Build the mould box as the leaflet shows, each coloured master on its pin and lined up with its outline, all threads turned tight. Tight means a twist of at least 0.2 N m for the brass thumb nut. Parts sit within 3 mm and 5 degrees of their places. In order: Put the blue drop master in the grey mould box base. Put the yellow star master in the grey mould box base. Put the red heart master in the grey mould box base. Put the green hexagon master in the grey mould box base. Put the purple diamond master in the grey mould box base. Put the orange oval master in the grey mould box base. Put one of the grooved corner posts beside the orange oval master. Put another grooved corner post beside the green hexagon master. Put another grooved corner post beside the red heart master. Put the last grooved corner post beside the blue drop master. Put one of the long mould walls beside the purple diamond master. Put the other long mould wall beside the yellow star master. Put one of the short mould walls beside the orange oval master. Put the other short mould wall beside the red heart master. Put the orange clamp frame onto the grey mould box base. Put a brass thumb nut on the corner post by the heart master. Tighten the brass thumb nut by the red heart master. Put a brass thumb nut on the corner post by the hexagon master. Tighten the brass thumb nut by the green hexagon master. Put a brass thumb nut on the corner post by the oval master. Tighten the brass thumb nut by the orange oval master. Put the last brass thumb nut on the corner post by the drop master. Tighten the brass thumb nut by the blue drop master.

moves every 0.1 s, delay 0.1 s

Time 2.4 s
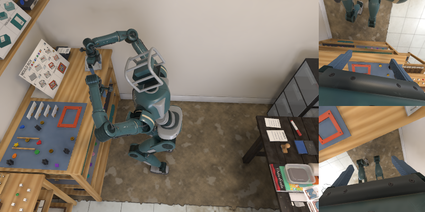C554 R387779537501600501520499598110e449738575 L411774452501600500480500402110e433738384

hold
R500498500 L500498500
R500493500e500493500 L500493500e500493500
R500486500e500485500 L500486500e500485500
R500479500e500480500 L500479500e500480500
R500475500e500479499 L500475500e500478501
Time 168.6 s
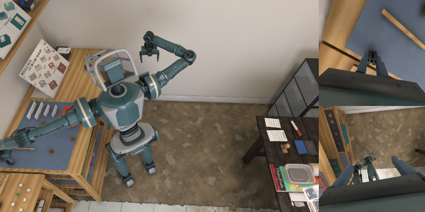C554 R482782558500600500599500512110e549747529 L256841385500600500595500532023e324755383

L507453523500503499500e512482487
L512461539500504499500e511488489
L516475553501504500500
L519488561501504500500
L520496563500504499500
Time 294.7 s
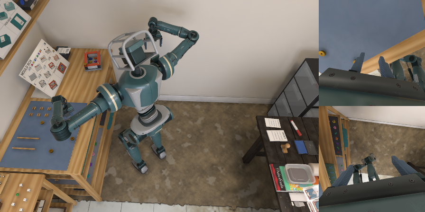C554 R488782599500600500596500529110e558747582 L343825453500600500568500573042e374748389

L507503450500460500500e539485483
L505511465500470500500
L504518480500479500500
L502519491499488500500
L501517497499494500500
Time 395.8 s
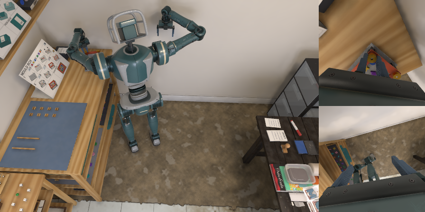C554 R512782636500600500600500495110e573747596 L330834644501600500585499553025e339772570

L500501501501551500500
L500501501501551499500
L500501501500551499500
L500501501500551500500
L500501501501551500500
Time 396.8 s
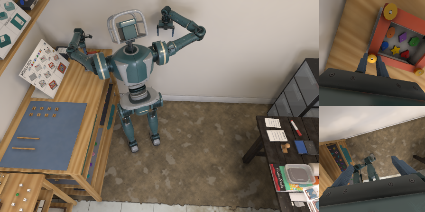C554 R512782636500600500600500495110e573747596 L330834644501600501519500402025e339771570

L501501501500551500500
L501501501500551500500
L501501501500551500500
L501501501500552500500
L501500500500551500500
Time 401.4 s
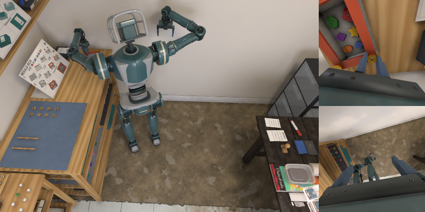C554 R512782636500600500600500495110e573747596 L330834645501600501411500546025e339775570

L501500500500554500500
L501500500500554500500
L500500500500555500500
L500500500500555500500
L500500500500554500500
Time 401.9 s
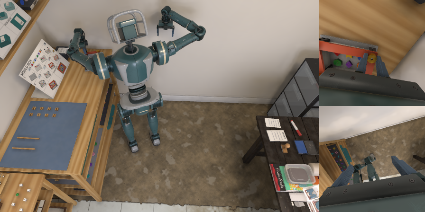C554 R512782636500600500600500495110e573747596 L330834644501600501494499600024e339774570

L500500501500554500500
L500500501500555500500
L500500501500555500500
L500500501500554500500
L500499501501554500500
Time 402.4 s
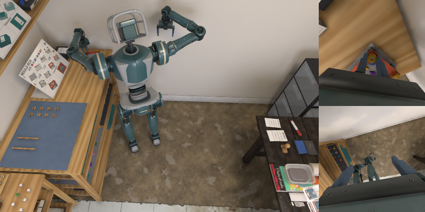C554 R512782636500600500600500495110e573747596 L330834644501600500583499556024e339773570

L501499501501555500500
L501499501500555500500
L501499501500554500500
L501499501501554500500
L501499501501555499500
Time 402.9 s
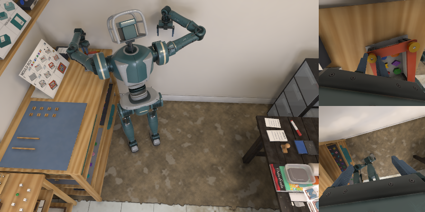C554 R512782636500600500600500495110e573747596 L330834644501600500590500457024e339772570

L501499501500555499500
L501499501500555500500
L501499501500555500500
L501499501500554500500
L501499501501554500500
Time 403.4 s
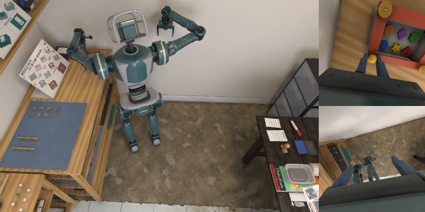C554 R512782636500600500600500495110e573747596 L330834644501600500508500400024e339772570

L501499501501555499500
L501499501500555500500
L501499501500554500500
L501499501500554500500
L501499500500551500506
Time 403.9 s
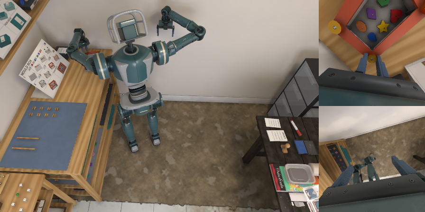C554 R512782636500600500600500495110e573747596 L330834645501600500418501442025e339771570

L501499500500532500500
hold
hold
L501499500500499500500
L501499500500498500500
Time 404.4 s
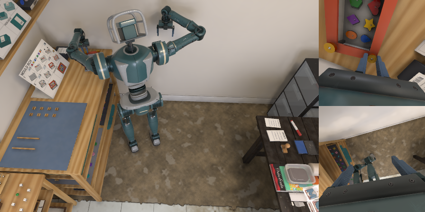C554 R512782636500600500600500494110e573747596 L330834645501600500403501477029e339771570

L499500500500494500500
L499500500500476500500
L500500500500456500500
L500500500500448500500
L500501500500446500500
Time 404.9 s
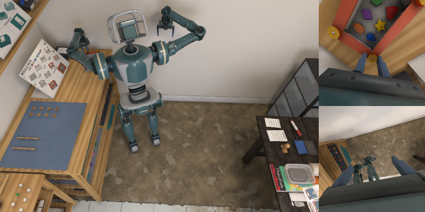C554 R512782636500600500600500495110e573747596 L331834645501600501423501436031e339771571

L500501500500445500500
L500500500500445500500
L500500500500446500500
L500500500500446500500
L500500500500446500500
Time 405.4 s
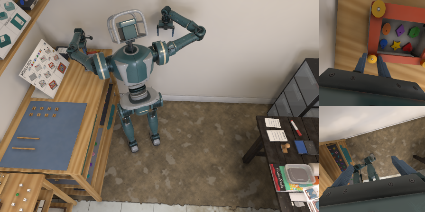C554 R512782636500600500600500495110e573747596 L330834645501600500516500401031e339772571

L500500500500446500500
L500500500500445500500
L500500500500445500500
L500500500500446500500
L500500500500446500500
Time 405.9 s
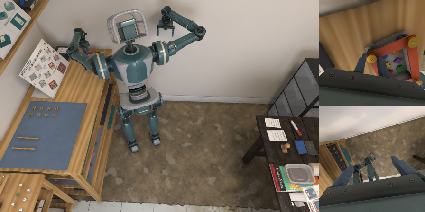C554 R512782636500600500600500495110e573747596 L330834645501600500593499464031e339772571

L500500500500446500500
L500500500500445500500
L500500500500445500500
L500500499500446500500
L500500499500446500500
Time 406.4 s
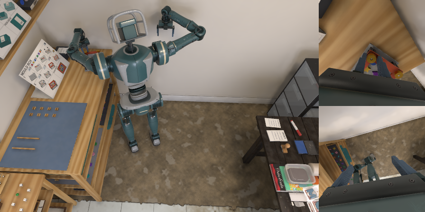C554 R512782636500600500600500495110e573747596 L330834645501600501578499562031e339773570

L500500500500446500500
L500500500499445500500
L500500500499445500500
L500500500500446500500e499497500
L500500500500446500500
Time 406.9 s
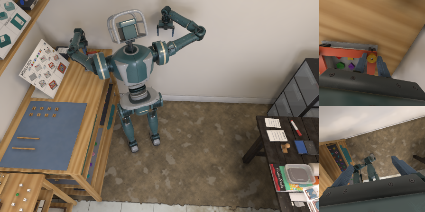C554 R512782636500600500600500495110e573747596 L330834645501600500486500599031e340774570

L500499500500446500500
L501500500500446500500
L500500500500445500500
L500500500499449500500
L500500500499469500500
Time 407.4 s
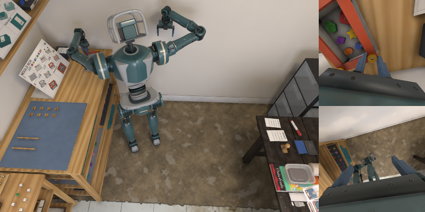C554 R512782636500600500600500495110e573747596 L330834645501600501408501539031e339774570

L500501500500489500500
hold
L500500500
L500500500500501500492
L500500500500502500500
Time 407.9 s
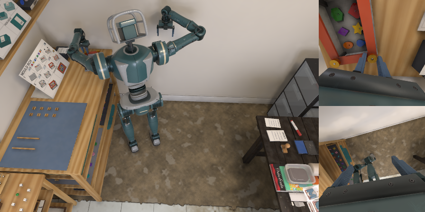C554 R512782636500600500600500495110e573747596 L330834645501600500402501521030e339774570

L501500500500506500500
L501500500500524500500
L501499500500544500495
L501499500500553500500
L501499500500555500500
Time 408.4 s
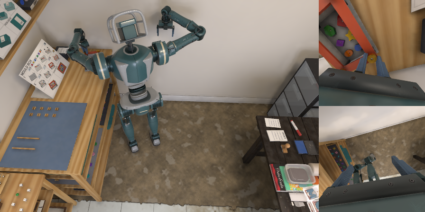C554 R512782636500600500600500495110e573747596 L330834645501600500422500563026e339774570

L501499500500555500500
L500499500500554500500
L500499500500554499500
L500499500500555499500
L500499501500555500500
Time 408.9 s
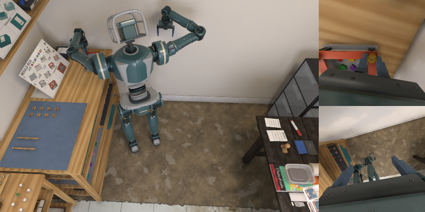C554 R512782636500600500600500494110e573747596 L330834644502600500515500599026e339773570

L500499501501554500500
L500499501501554500500
L500499501501555500500
L500499501501555500500
L500499501501554500500
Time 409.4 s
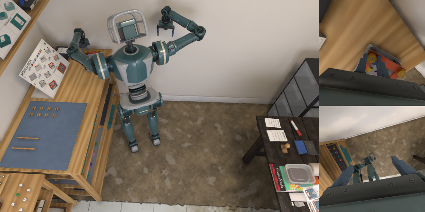C554 R512782636500600500600500495110e573747596 L330834644501600500593499537026e339772571

L501499501501554500500
L501499501501555500500
L501499501500555500500
L501499501500554500500
L501499501500554500500
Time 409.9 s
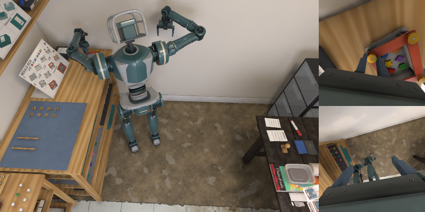C554 R512782636500600500600500495110e573747596 L330834644501600500579500439026e339772570

L501499501501552499500
L501499501500540499500
L501499501500526500500
L501499501500519500500
L501499501500518500500
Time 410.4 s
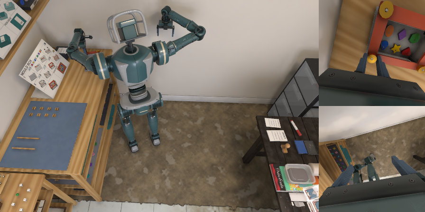C554 R512782636500600500600500495110e573747596 L330834644501600500517500401026e339771570

L501499501500518500500
L501498501500520499500
L501498501500533499500
L501498501501547500500
L501498501501553500500
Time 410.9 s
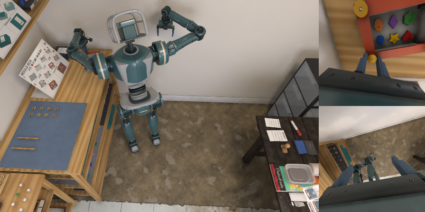C554 R512782636500600500600500495110e573747596 L330834644501600500467500406026e339771571

L501498501500554500500
L501498501500555500500
L501498501500551500510
L501498500501530500505
L501498500500505500500
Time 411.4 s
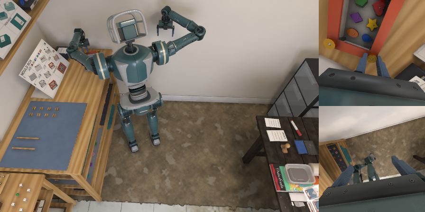C554 R512782636500600500600500494110e573747596 L331834645501600501404501473031e339771571

L499501499499477500500
L499501500500456500500
L500501500500447500500
L500500500500446500500
L500500500500446500500
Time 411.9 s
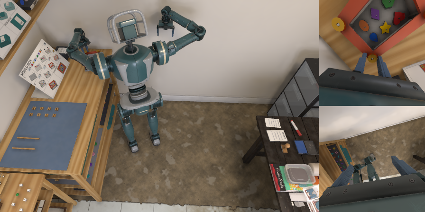C554 R512782636500600500600500495110e573747596 L331834645501600501438501422031e339771571

L500500499500445500500
L500501499500445500500
L500501500500446500500
L500500500500446500500
L500499500500445500500
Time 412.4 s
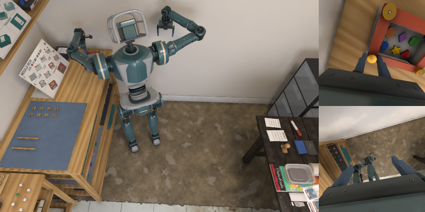C554 R512782636500600500600500495110e573747596 L330834645501600500536500407031e339771570

L500500500500445500500
L500500500500446500500
L500500500500446500500
L500500500500446500500
L500500500500446500500
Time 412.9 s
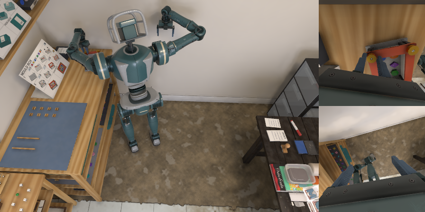C554 R512782636500600500600500495110e573747596 L330834645501600500599499484031e339772570

L500500500500445500500
L500500500500445500500
L500500500500446500500
L500500500500446500500
L500500500500446500500
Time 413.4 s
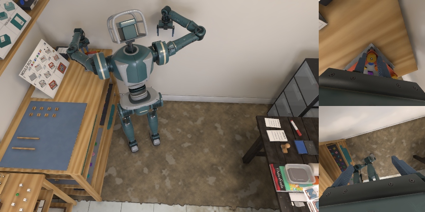C554 R512782636500600500600500495110e573747596 L330834645501600501564499577031e339773570

L500500500500446500500
L500500500499445500500
L500500500499445500500
L501500500500446500500
L500500500500446500500
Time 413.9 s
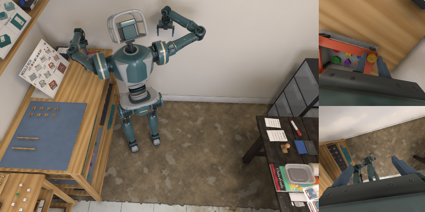C554 R512782636500600500600500495110e573747596 L330834645501600500466500594031e340774571

L500500500500446500500
L500500500500446500500
L500500500500449500500
L500501500500468500500
hold
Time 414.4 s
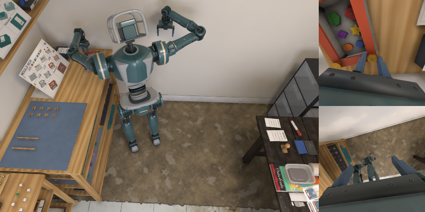C554 R512782636500600500600500495110e573747596 L330834645501600501403501525031e340775570

L500500500500499500500
hold
L500499500500500500492
L500500500500501500500
L500500500500506500500
L501500500500525500500
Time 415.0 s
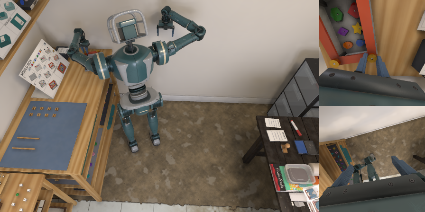C554 R512782636500600500600500495110e573747596 L330834645501600501402501522026e340775570

L501500500500544500500
L501500500500553500496
L500500500500554500500
L500500500500554500500
L500500500500554500500
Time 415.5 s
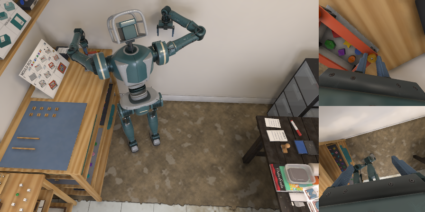C554 R512782636500600500600500495110e573747596 L330834645501600501445500584026e339774570

L500500500500555500500
L500500500500555500500
L500500501500554500500
L500500501500554500500
L500500501500555500500
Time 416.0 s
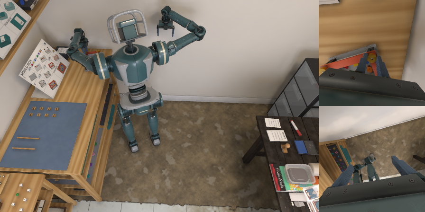C554 R512782636500600500600500495110e573747596 L330834644501600500544499590026e339773570

L500499501501555500500
L500499501501554500500
L500499501500554500500
L500499501500555500500
L501499501501555500500
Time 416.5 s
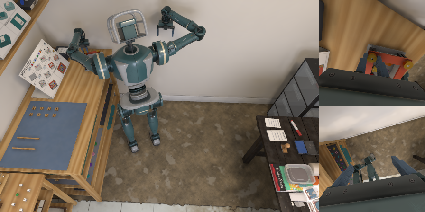C554 R512782636500600500600500495110e573747596 L330834644501600500600499507026e339772570

L501499501501554499500
L501499501500554499500
L501499501500555500500
L501499501500555500500
L501499501500554500500
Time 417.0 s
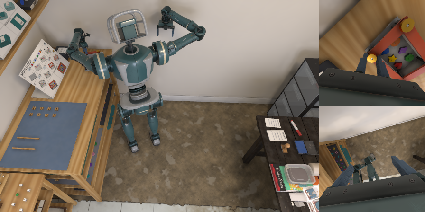C554 R512782636500600500600500495110e573747596 L330834644501600500557500418026e339772570

L501499501500554500500
L501499501500555499500
L501499501500555499500
L501499501501555500500
L501499501501555500500
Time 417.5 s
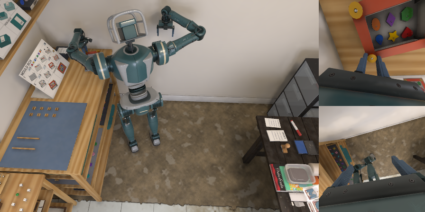C554 R512782636500600500600500495110e573747596 L330834644501600500458501409026e339771571

L501499500500554500500
L501499500500550500510
L501499500500530500505
L501499500500505500500
L499500500500477500500
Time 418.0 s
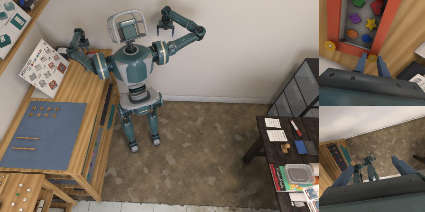C554 R512782636500600500600500494110e573747596 L331834645501600501403501475031e339771570

L499500500500456500500
L500501499500447500500
L500501499500446499500
L499500500500446499500
L500500500499445500500
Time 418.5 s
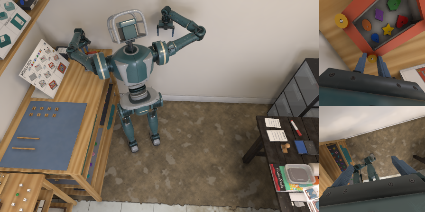C554 R512782636500600500600500495110e573747596 L330834645501600501446501416031e339771570

L501500500499446500500
L500500500500446500500
L500500500500446500500
L500500500500445500500
L500500500500445500500
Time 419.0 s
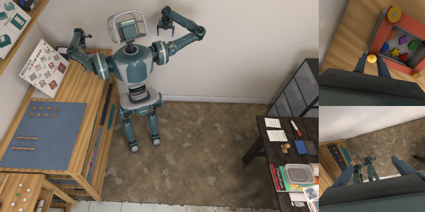C554 R512782636500600500600500495110e573747596 L330834645501600500545500411031e339772570

L500500500500446500500
L500500500500446500500
L500500500500446500500
L500500500500446500500
L500500500500445500500
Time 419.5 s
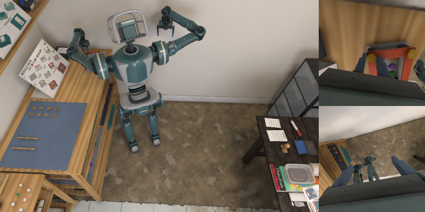C554 R512782636500600500600500495110e573747596 L330834645501600501600499494031e339773570

L500500500499445500500
L500500500499446500500
L500500500500446500500
L500500500500446500500
L500500500500446500500
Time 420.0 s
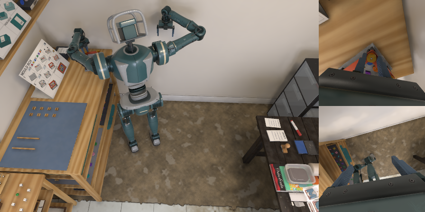C554 R512782636500600500600500495110e573747596 L330834645501600501556499583031e339773570

L501500500500446500500e499498500
L500500500499445500500
L500500500500449500500
L500500500500469500500
L500500500500489500500
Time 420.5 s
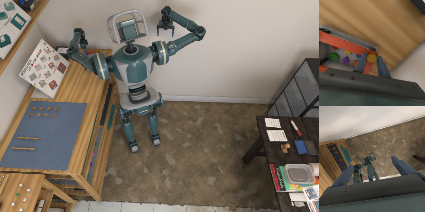C554 R512782636500600500600500495110e573747596 L330834645501600501459500591031e339773570

hold
hold
L500500500500502500490
L500500500500506500500
L500500500500522500500
